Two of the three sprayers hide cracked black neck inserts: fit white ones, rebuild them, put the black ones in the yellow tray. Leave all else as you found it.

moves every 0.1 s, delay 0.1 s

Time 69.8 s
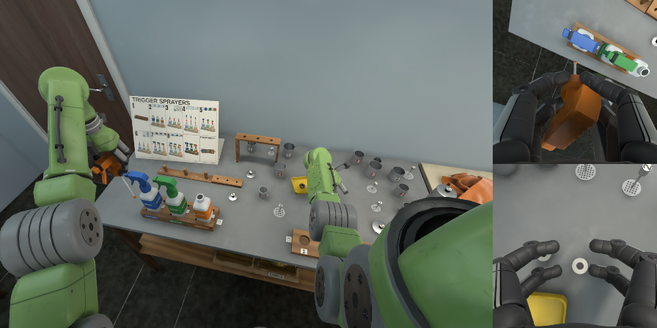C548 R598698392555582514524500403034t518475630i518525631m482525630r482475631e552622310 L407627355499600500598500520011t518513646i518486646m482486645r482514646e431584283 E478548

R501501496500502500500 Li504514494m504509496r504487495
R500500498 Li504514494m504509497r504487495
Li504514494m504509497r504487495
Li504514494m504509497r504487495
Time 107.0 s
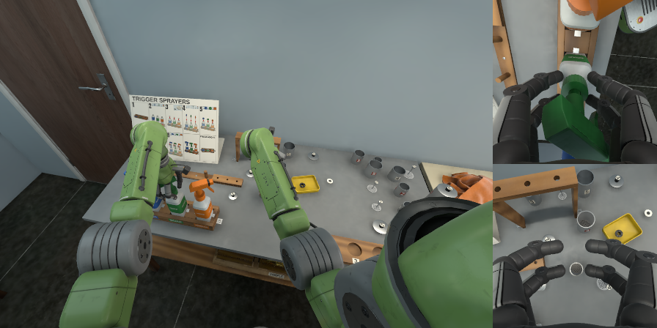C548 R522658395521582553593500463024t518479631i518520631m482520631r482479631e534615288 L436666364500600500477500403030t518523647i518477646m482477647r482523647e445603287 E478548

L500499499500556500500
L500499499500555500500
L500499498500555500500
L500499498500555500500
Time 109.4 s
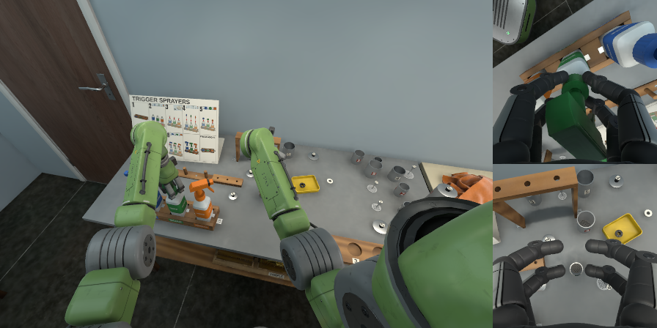C548 R522658395521582553593500463024t518479631i518520631m482521631r482479631e534615288 L436666364500600500426500567017t518517647i518484646m482485647r482516647e445610287 E478548

L500499498500461500500t500489496i500512495m500513495r500486494
L500498498500452500500t500488495i500513495m500514494r500485494
L500498497500447500500i500515494m500515494r500484494
L500498497500445500500t500487495i500516494m500517493r500483493
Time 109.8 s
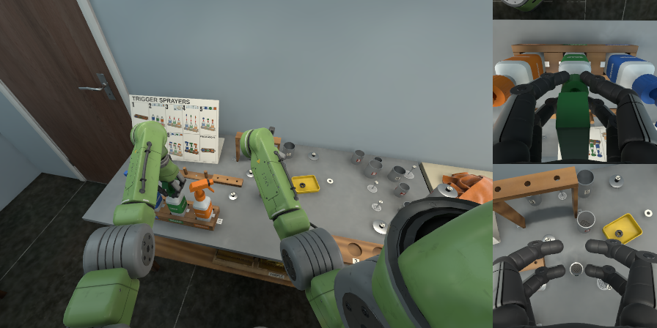C548 R523658395521582553593500463024t518479631i518520631m482521631r482479631e534615288 L436666364500600500401500512012t519514646i518485645m482486645r482514646e445608287 E478548

L501498498500445500500
L501498498500445500500
L501498498500445500500
L501498498500445500500t499489495i500514494m500515494r500485493e500494500
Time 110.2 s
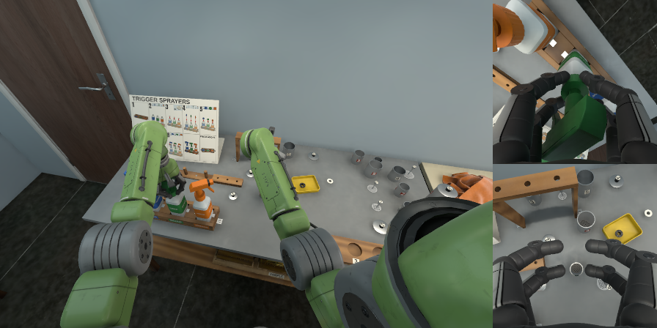C548 R523658395521582553593500463024t518479631i518520631m482521631r482479631e534615288 L436666364500600500421500439011t519513646i518486646m482487645r482513646e445604287 E478548

L501498498500446500500t499490496i500513495m500513495r500486494
L501498498500445500500t499491496i500512495r500487495
L500498498501445500500m500512495
Re499499502 L500498498501445500500r500488495e500499501
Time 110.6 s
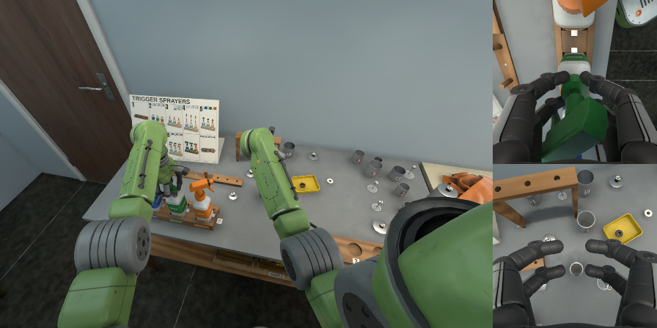C548 R523658395521582553593500463024t518479631i518520631m482521631r482479631e534615288 L436666364500600500487500401012t519513646i518485646m482486646r482513646e445601287 E478548

L501498498500445500500
L501498498500445500500
L500498498500445500500i500513494m500514494r500487494
L500498498500445500500
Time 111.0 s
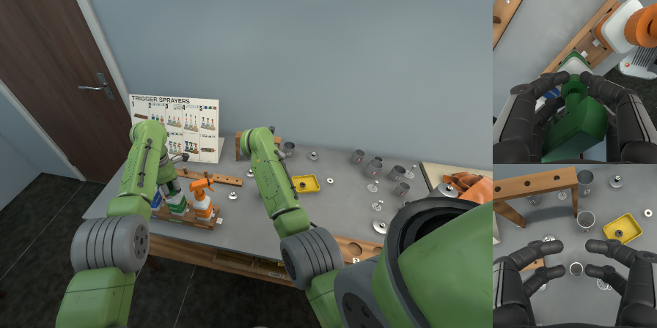C548 R523658395521582553593500463024t518479631i518520631m482520631r482479631e534615288 L436665364500600500553500415012t519513646i518485646m482486646r482513646e445599287 E478548

L500498498500445500500t500490496i500514494m500515494r500486494
L500498498500446500500t500489495i500516494m500516493r500485494
L500498498500447500500t500488495i500516493m500517493r500484493
L500498498500452500500
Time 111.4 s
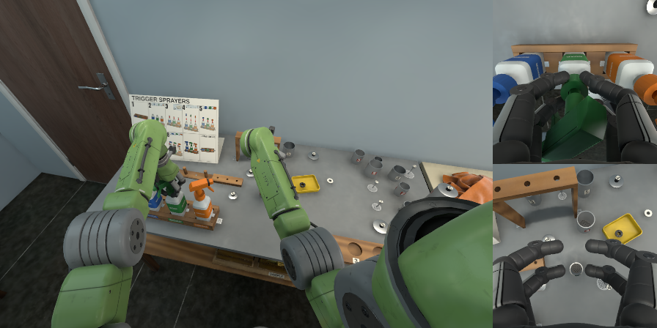C548 R522658395521582553593500463024t518479631i518520631m482521631r482479631e534615288 L436665364500600500599500486012t519513646i518485645m482486646r482513646e445594287 E478548

L500498498501460501500
L500498498500471501500
L500498498500481500500
L500498498500490500500t499489495m500515493r500485493
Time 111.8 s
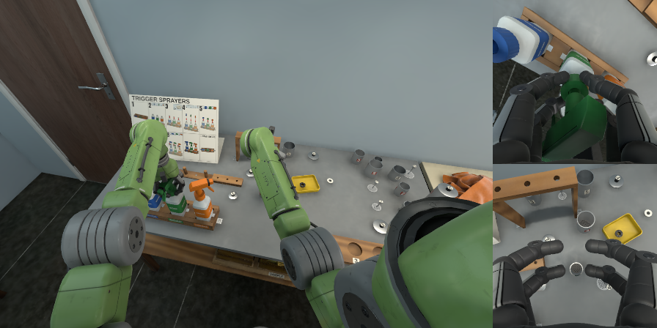C548 R522658395521582553593500463024t518479631i518520631m482521631r482479631e534615288 L436665364500600500594500534012t519513646i518485645m482487646r482513646e445593287 E478548

hold
hold
Re499499502 Lt499492496i500512495m500512495r500489495e499504501
L500498498500501500500t500497499i500504499m500504499r500496499
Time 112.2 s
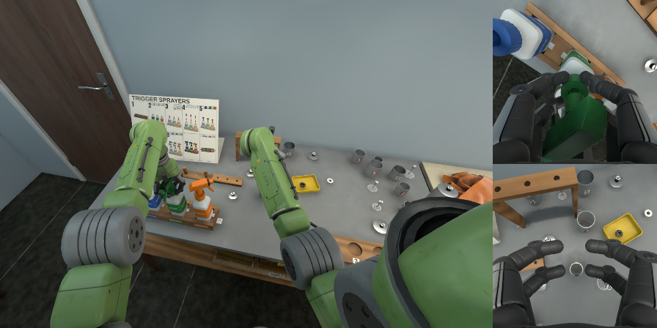C548 R522658395521582553593500463024t518479631i518520631m482521631r482479631e534615288 L436665364500600500591500542012t519513646i518485645m482486645r482513646e445593287 E478548

Re499499502 Lt500501500i500499500m500499500r500501500e499506501
L500498498500502500500t500501500i500499500m500499500r500501500
L500499498500508500500t500501500i500498500m500498500r500501500
L500499498500515500500t500502500i500498500m500498500r500502500
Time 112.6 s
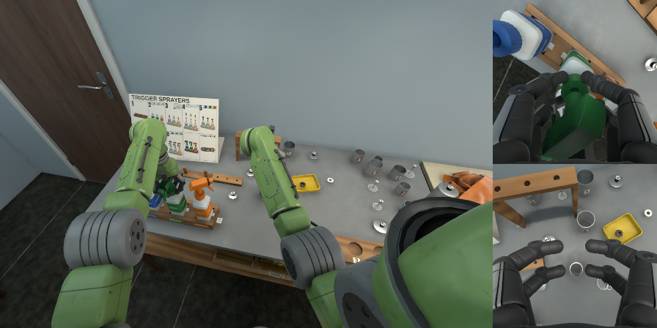C548 R522657395521582553593500463024t518479631i518520631m482521631r482479631e534614288 L436664364500600500592500540016t519515646i518483646m482485646r482516646e445594287 E478548

L500499498500528500500t500506500i500494500m500494500r500505500
L500499498500540500500t499508500i500493500m500492500r500507500
L500500498500549499500m500494500r500505500
L500500498500553499500t500502500i500499500
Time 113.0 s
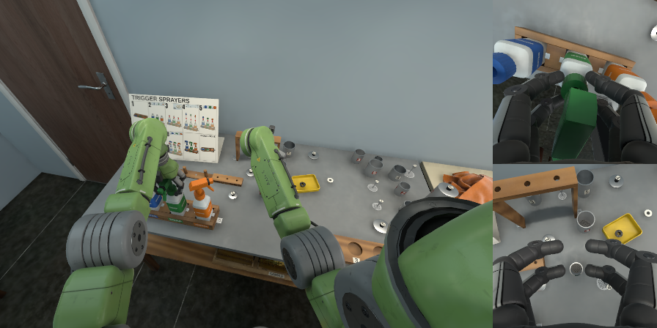C548 R522657395521582553593500463024t518479631i518520631m482521631r482479631e534614288 L436664364500600500600500496029t519522647i518477646m482478646r482521646e445596287 E478548

L499500498500555500500
L500499499500555500500
L500499499500555500500
L500499499500555500500i500500501
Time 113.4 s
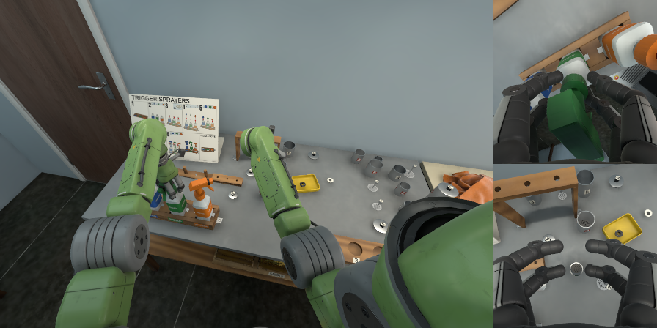C548 R522657395521582553593500463024t518479631i518520631m482521631r482479631e534614288 L436664364500600500568500427030t519523647i518477646m482477646r482523646e445599287 E478548

L500499498500555500500
L500499498500555500500
L500500498500555500500
L500500498500555500500
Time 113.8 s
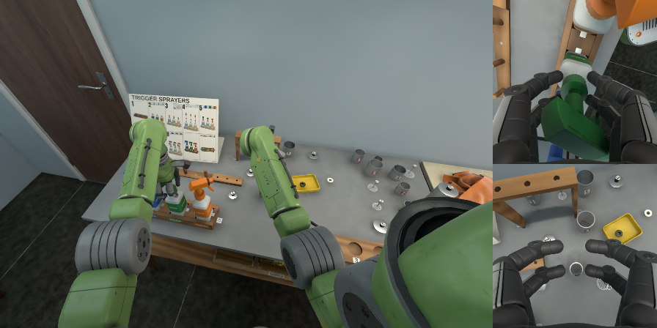C548 R522657395521582553593500463024t518479631i518520631m482521631r482479631e534614288 L436664364500600500496500400030t519523647i518477647m482477646r482523646e445602287 E478548

L500499499500555499500
L500499499500555500500
L500499499500555500500
L500499498500555500500
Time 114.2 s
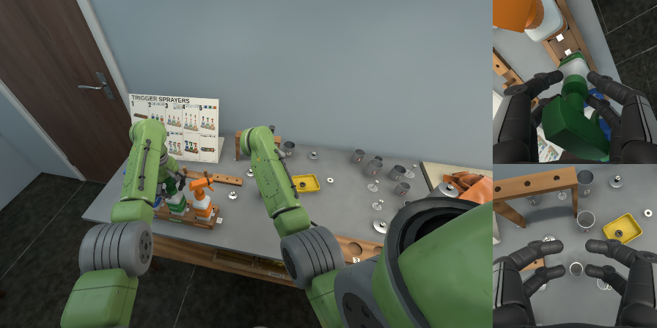C548 R522657395521582553593500463024t518479631i518520631m482521631r482479631e534614288 L436664364500600500427500432030t519523647i518477647m482477646r482523646e445605287 E478548

L500499498500555500500
L500500498500555500500
L500499499500555500500
L500499499500554500500
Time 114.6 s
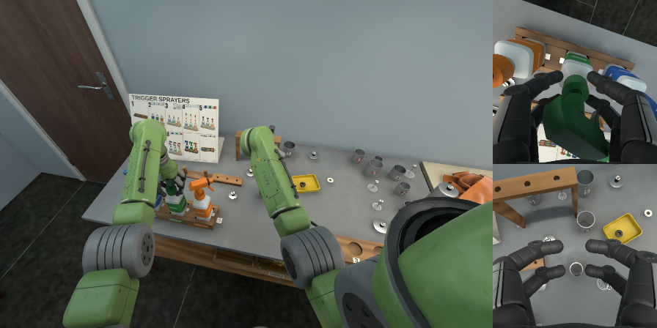C548 R522657395521582553593500463024t518479631i518520631m482521631r482479631e534614288 L436664364500600500400500494030t519523647i518477647m482477646r482523646e445607287 E478548

L500499498500549500500
L500499498500541500500
L500499498500529500500
L500499499500519500500
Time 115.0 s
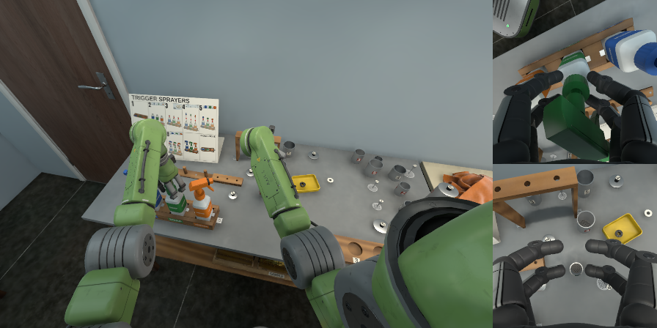C548 R522657395521582553593500463024t518479631i518520631m482520631r482479631e534614288 L436664364500600500423500564030t519523647i518477647m482477646r482523646e445609287 E478548

L500499499500509500500
hold
hold
L500499498501498500500t500497500i500503500m500502501r500498500
L500499498501497500500t500495500i500506500m500507501r500495500
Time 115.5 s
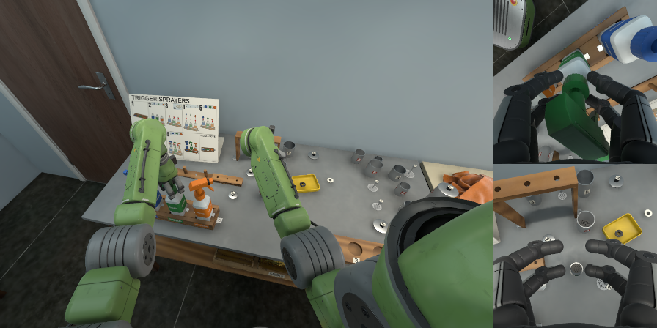C548 R522657395521582553593500463024t518479631i518520631m482520631r482479631e534614288 L436664364500600500431500572030t519523647i518477647m482477646r482523646e445609288 E478548

L500500498500497500500m500506500
Lt500495500i500506500m500506500r500495500
Lt500495500i500505500m500505500r500495500
L500499498500498500500t500498499i500504499m500504499r500496499
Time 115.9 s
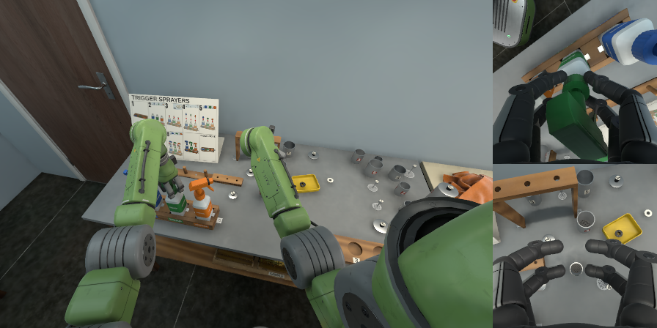C548 R522657395521582553593500463024t518479631i518520631m482521631r482479631e534614288 L436664364500600500429500570021t519518647i518482647m482482647r482519647e445609288 E478548

L500499498500493500500t500494497i500510496m500509496r500491496
L500499498500485500500t500492496i500514493m500513494r500487494
L500498498500472500500i500512495m500511496r500488495
L500498498500461500500m500509497
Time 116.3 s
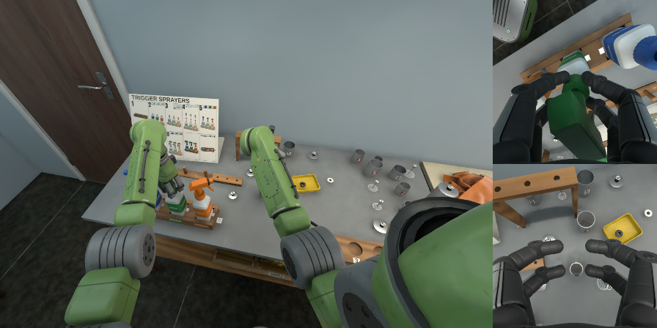C548 R522657395521582553593500463024t518479631i518520631m482521631r482479631e534614288 L436665364500600500422500562013t519515646i518486646m482487645r482516646e445609287 E478548

L500498498500452500500
L500497498500447500500t499492497i500512495m500510496r500487495
L499498498500445500500t499491497i500514494m500512495r500485494
L500498498500446500500t499489496i500516493m500514494r500483493
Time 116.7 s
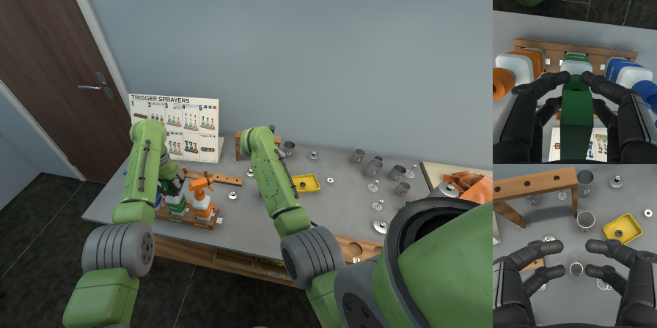C548 R522657395521582553593500463024t518479631i518520631m482521631r482479631e534614288 L436664364500600500400500502013t519515645i518486646m482487645r482515646e445606287 E478548

L500498498500445500500t500490496
L500498498500445500500e500494501
L500497498500445500500i500517493
L500497497500445500500m500515493
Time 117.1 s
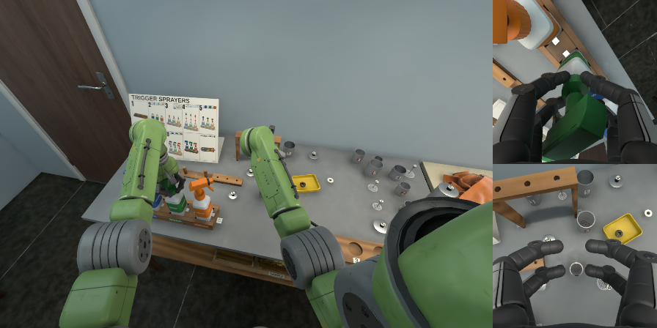C548 R523657395521582553593500463024t518479631i518520631m482521631r482479631e534614288 L436664364500600500427500431011t519514645i518486646m482487645r482515645e445603287 E478548

L500497497500445500500
L500497498500445500500
Re499499502 L501497498500446500500e500498502
L501497497500445500500
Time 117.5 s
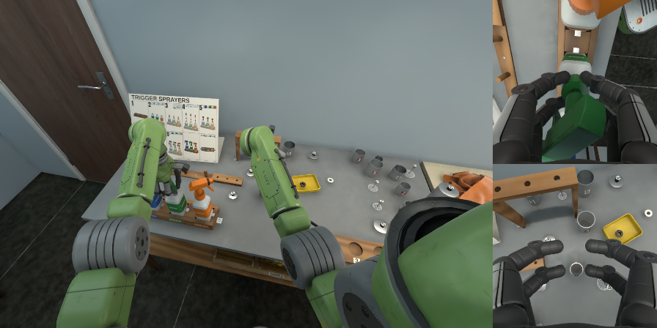C548 R523657394521582553593500463024t518479631i518520631m482521631r482479631e534613287 L436664364500600500497500400011t519513645i518486646m482487645r482514645e445600287 E478548

L501498497500445500500
L501498498500445500500
L501497498500445500500
L501497498500445500500
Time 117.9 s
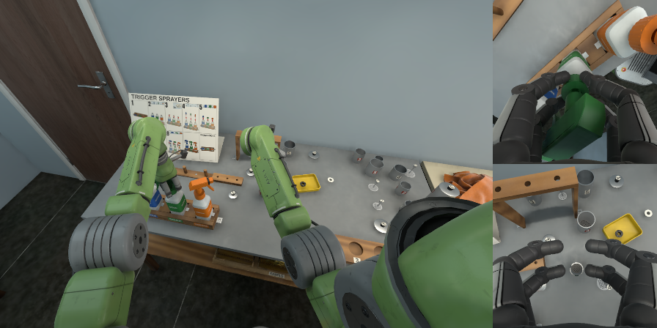C548 R523656394521582553593500463024t518479631i518520631m482521631r482479631e534613287 L436663364500600500568500427011t519513645i518486646m482487645r482514645e445597287 E478548

L501497498500445500500
L501498498500447501500
L501497498500452501500
L501497498500459500500
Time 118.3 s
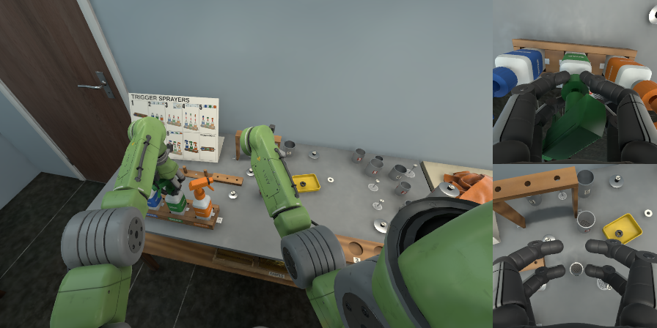C548 R523656395521582553593500463024t518479631i518520631m482520631r482479631e534613288 L436663364500600500600500495011t519513645i518486646m482487645r482514645e445592287 E478548

L501498498501471500500
L501498498501481500500
L501498498500491500500t499493497i500514494m500511496r500487495
Lt499492497i500516493m500513495r500485494
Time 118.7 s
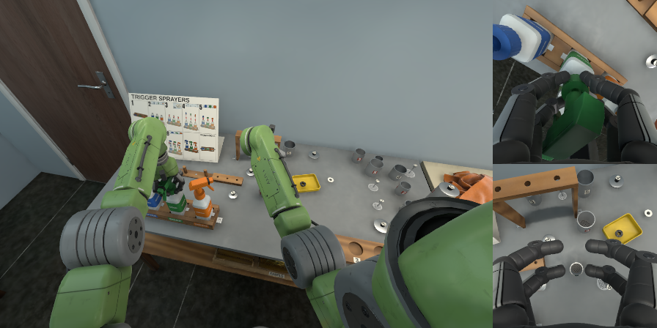C548 R523656395521582553593500463024t518479631i518520631m482521631r482479631e534613288 L436663364500600500592500539011t519513645i518486646m482487645r482514645e445592287 E478548

Lt499491496i500517492m500514494r500484493
Li500518492
Lt499493497i500513494m500511496r500488495
Re499499502 Lt500498500i500505499m500504499r500496499e499504502
Lt500501500i500499500m500499500r500501500
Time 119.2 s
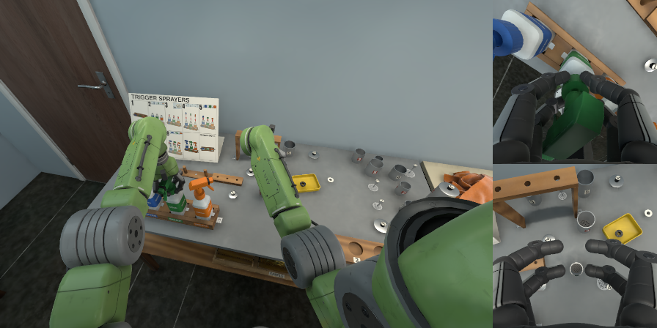C548 R523656395521582553593500463024t518479631i518520631m482520631r482479631e534613288 L436663364500600500591500542011t519513645i518486646m482487645r482514645e445592287 E478548

Re499499502 Lt500501500i500499500m500499500r500501500e499506501
L501498498500502500500t500502500i500499500m500498500r500501500
L500499498500508500500t500502500i500498500r500502500
L500499499500516500500t500506500i500495500m500494500r500506500
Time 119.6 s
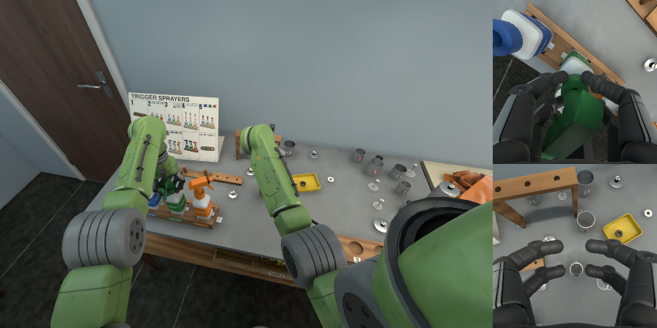C548 R522655395521582553593500463024t518479631i518520631m482521631r482479631e534611288 L436662364500600500591500541016t519515646i518483646m482485646r482516646e445593287 E478548

L500499498500528500500t499507500i500494499m500492500r500506500
L500499498500540500500m500492500
L500500498500548500500i500498500m500496500
L500500498500553499500t500500501
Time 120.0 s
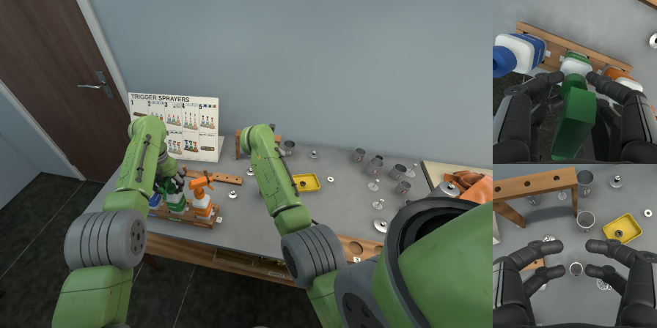C548 R522655395521582553593500463024t518479631i518520631m482521631r482479631e534611288 L436662364500600500600500504029t519522646i518478646m482478646r482522646e445595287 E478548

L500499499500555499500m500501501
L499499499500555500500r500500501
L499499499500555500500
L500499498500555500500
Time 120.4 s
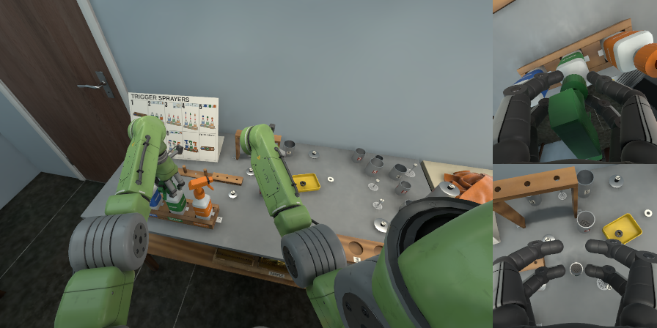C548 R522655395521582553593500463024t518479631i518520631m482521631r482479631e534611288 L436662364500600500575500434030t519523647i518477646m482477647r482523646e445598287 E478548

L500499498500555500500
L500500498500555500500
L500499499500555500500
L500499498500555500500
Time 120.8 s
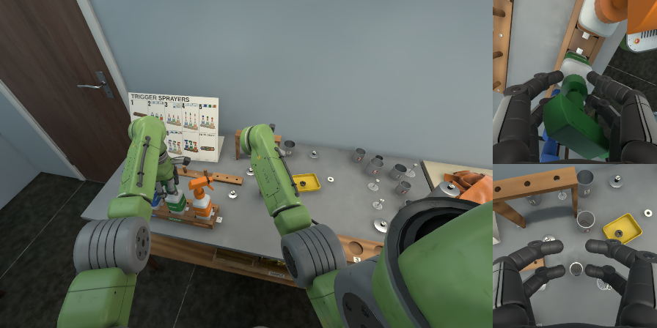C548 R522655395521582553593500463024t518479631i518520631m482521631r482479631e534611288 L436662364500600500516500401029t519523647i518477646m482477647r482523647e445601287 E478548

L500499499500555500500
L500500498500555500500
L500498499500555500500
L500499498500556500500
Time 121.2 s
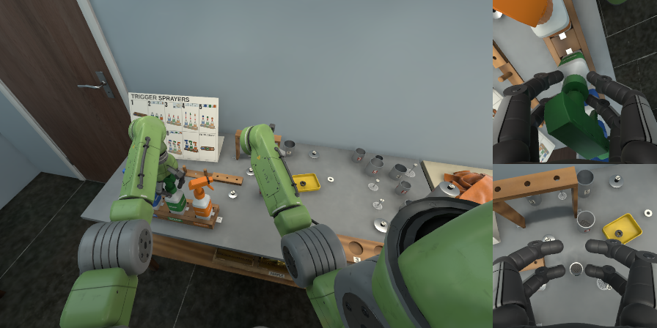C548 R522655395521582553593500463024t518479631i518520631m482521631r482479631e534611288 L436662364500600500434500425029t519523647i518477646m482477647r482523647e445604287 E478548

L500499499500555500500
L500500498500555500500
L500499498500555500500
L500499498500554500500
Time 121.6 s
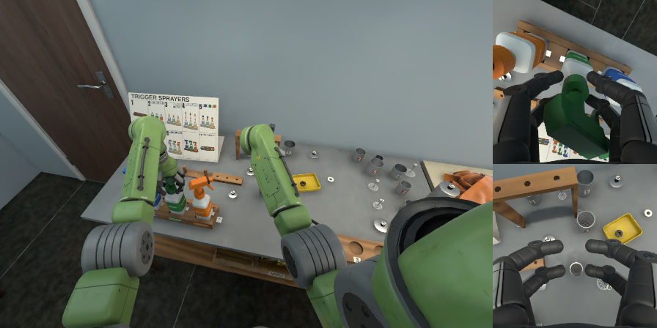C548 R522655395521582553593500463024t518479631i518520631m482520631r482479631e534611288 L436662364500600500401500484029t519523647i518477646m482477647r482523647e445607287 E478548

L499499498500548500500
L500500499500541500500
L500499499500529500500
L500499499500519500500
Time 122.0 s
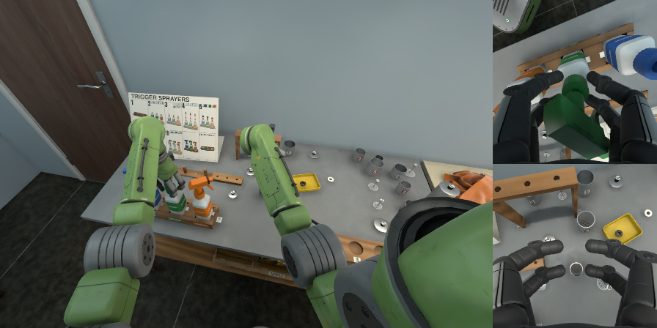C548 R522655395521582553593500463024t518479631i518520631m482520631r482479631e534611288 L436662364500600500416500554029t519523647i518477646m482477647r482523647e445609288 E478548

L500499498500509500500
hold
hold
hold
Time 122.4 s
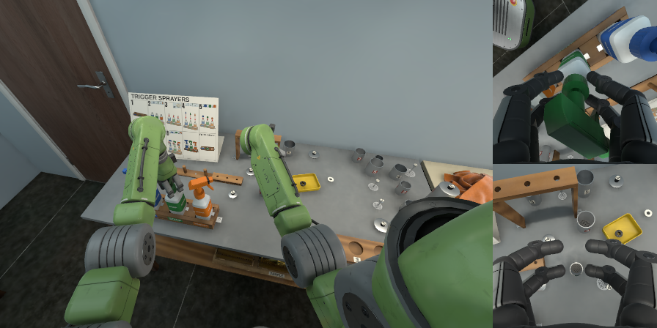C548 R522655395521582553593500463024t518479631i518520631m482521631r482479631e534611288 L436662364500600500431500572029t519523647i518477646m482477647r482523647e445609288 E478548

L500499498500498500500t500495500i500504501m500506500r500494500
L500499498500497500500
Lt500494500i500505500m500506500r500494500
L500500499500498500500t500495500i500506500m500505500r500499500
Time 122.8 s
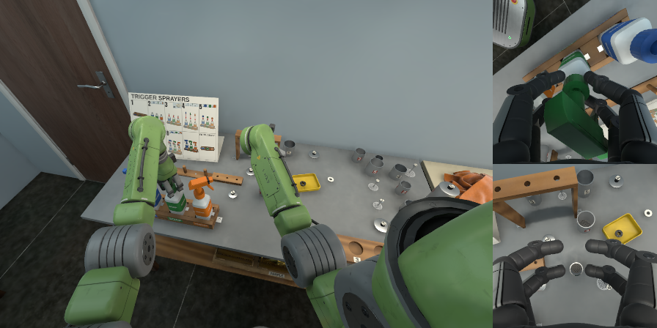C548 R522655395521582553593500463024t518479631i518520631m482521631r482479631e534611288 L436662364500600500429500571022t519518647i518480647m482482647r482519647e445609288 E478548

Lt500496499i500506498m500505498r500494498
L500499498500498500500t500492496i500512495m500512494r500486494
L500499498500493500500t500489494i500515493m500517492r500482492
L500499498501485500500t500492496i500511495m500512495r500487495
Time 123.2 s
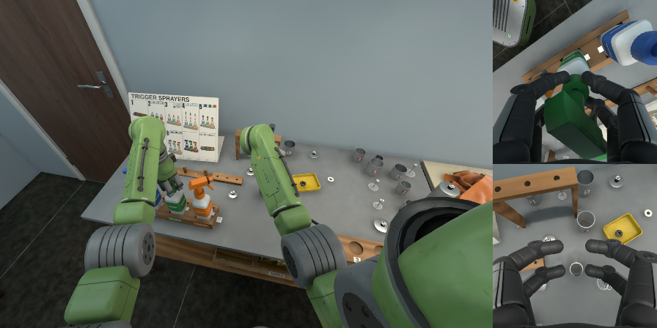C548 R522655395521582553593500463024t518479631i518520631m482520631r482479631e534611288 L436662364500600499427501568013t519515646i518486645m482486646r482515646e445608288 E478548

L500498498501472500500
L500497498500461500500
L500498498500452500500t499493498m500512496
L500498498500447500500t499492497i500511496m500513495r500486495
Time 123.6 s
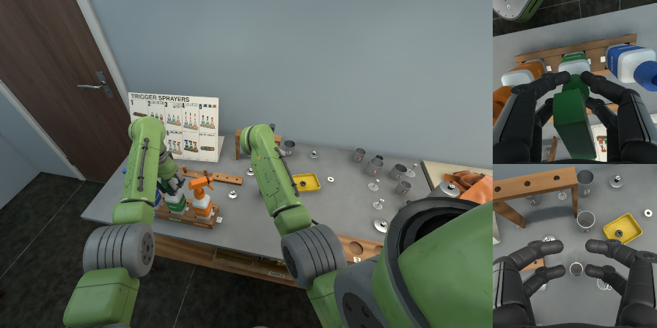C548 R522655395521582553593500463024t518479631i518520631m482521631r482479631e534611288 L436662364500600500408500539012t519514645i518487645m482486645r482515646e445607287 E478548

L500498498500445500500t499491497i500513495m500515494r500484494
L500498498500445500500t500489496i500515494m500517493r500482493
L500498498500445500500t500489495i500516493r500482492
L500498498500446500500t500488495i500517493m500518492r500481492e500493502
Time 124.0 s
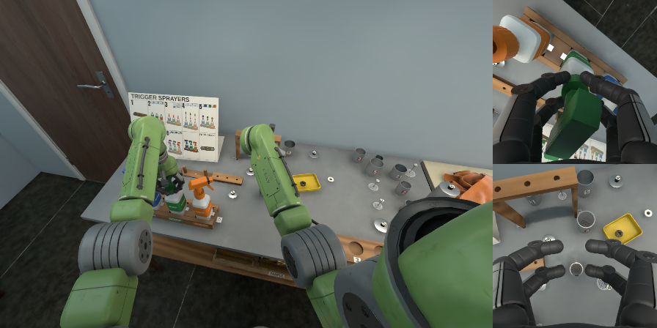C548 R522655395521582553593500463024t518479631i518520631m482521631r482479631e534611288 L436662364500600500411500455011t519513645i518487645m482487645r482514646e445604287 E478548

L500498498500446500500
L500498498500445500500
L500498498500445500500
L500497498500445500500
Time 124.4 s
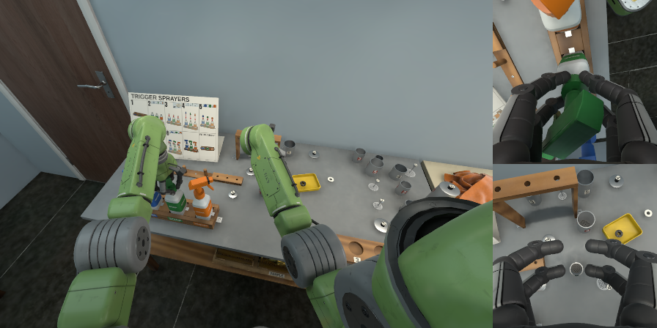C548 R522655395521582553593500463024t518479631i518520631m482521631r482479631e534611288 L436662364500600500468500405010t519512645i518487645m482487645r482513646e445601287 E478548

Re499499502 L501498498501445500500e500499501
L501498498501445500500
L501497498500445500500
L500498498500445500500
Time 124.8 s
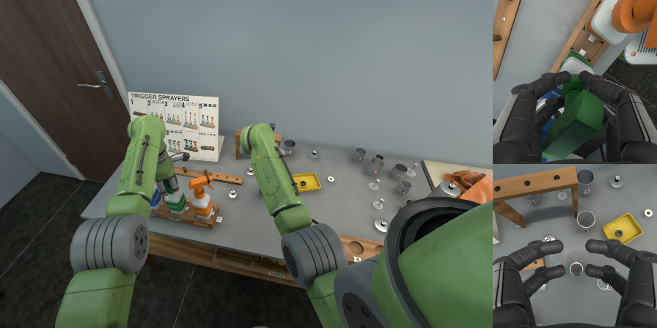C548 R523655395521582553593500463024t518479631i518520631m482521631r482479631e534611288 L436661364500600500535500406009t520512645i518487645m482487645r482513646e445599287 E478548

L500498498500445500500
L501498498501445500500
L501498498500445500500
L501497498500446500500
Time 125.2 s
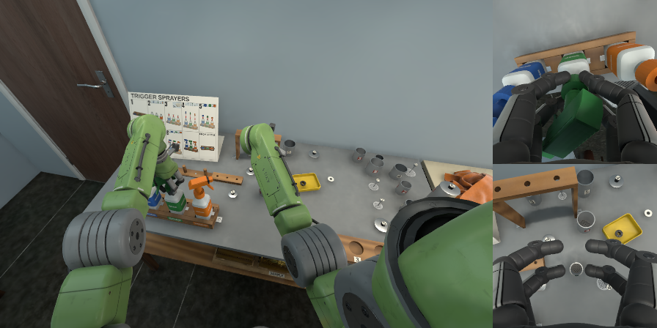C548 R522655395521582553593500463024t518479631i518520631m482520631r482479631e534611288 L436661364500600500595500467009t520512645i518487645m482487645r482513646e445594287 E478548

L500498498500452500500
L501498498501460500500
L501498498501471500500
L500498498500481500500t499492497i500514494m500515494r500485494
